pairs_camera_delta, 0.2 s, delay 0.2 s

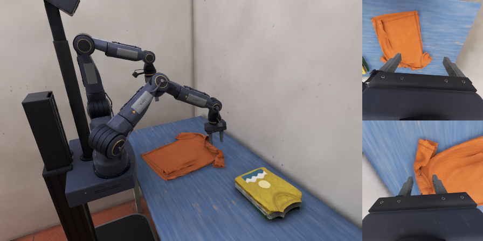R 200 117 1196, 14 89 44, -96 23 -16, 50. L -160 -142 1235, 8 90 44, -40 -37 84, 110. Base. Camera 731, -4 -91 -42

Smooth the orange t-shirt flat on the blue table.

R: position x=+14 y=+22 z=+25 rotation rx=+0.2 ry=-5.8 rz=-4.6 | L: position x=+0 y=+0 z=+0 | base forward=+0 left=+0 turn_left=+0.0
